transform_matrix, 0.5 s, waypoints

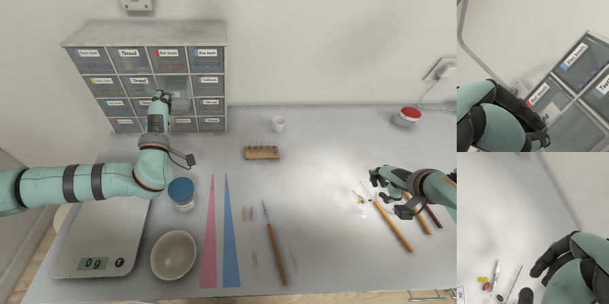R 459 -395 51, 1 -17 -99, 100 4 0, 7, tips 14 25 91, 15 53 91, 5 37 63. L 652 134 192, 96 0 -27, -27 0 -96, 0, tips 13 -34 104, 17 -44 105, 4 -45 105. Camera 235 -4 482, 65 -3 -76, -3 -100 1
right matrix: -0.043 0.999 0.009 0.459 0.984 0.044 -0.170 -0.395 -0.170 0.002 -0.985 0.051; gripper: 0.007; thumb: 0.014 0.025 0.091; index: 0.015 0.053 0.091; middle: 0.005 0.037 0.063
left matrix: 0.004 -0.270 0.963 0.652 -1.000 0.002 0.005 0.134 -0.003 -0.963 -0.270 0.192; gripper: 0.000; thumb: 0.013 -0.034 0.104; index: 0.017 -0.044 0.105; middle: 0.004 -0.045 0.105

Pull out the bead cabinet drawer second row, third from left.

right matrix: -0.043 0.999 0.010 0.459 0.984 0.044 -0.170 -0.395 -0.170 0.002 -0.985 0.051; index: 0.015 0.054 0.091
left matrix: 0.005 -0.279 0.960 0.602 -1.000 -0.005 0.003 0.133 0.004 -0.960 -0.279 0.191; thumb: 0.017 -0.061 0.088; index: 0.016 -0.026 0.095; middle: 0.004 -0.033 0.099
